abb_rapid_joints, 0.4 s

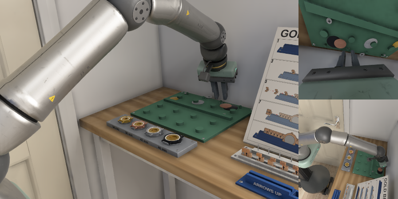R joints 10 51 21 67 -14 43 -12, 771 40 29, 35 13 -93, -34 94 0, 17. Torso joints 487. Camera -36 -548 404, 61 71 -35, 73 -67 -9
MoveAbsJ [10.2,51.5,21.0,67.1,-13.5,42.9,-11.6], vmax, fine, tool0;
g_MoveTo 16.8;
Set_torso [487.1];

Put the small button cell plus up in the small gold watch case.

MoveAbsJ [10.2,51.7,20.9,67.3,-13.6,42.5,-11.6], vmax, fine, tool0;
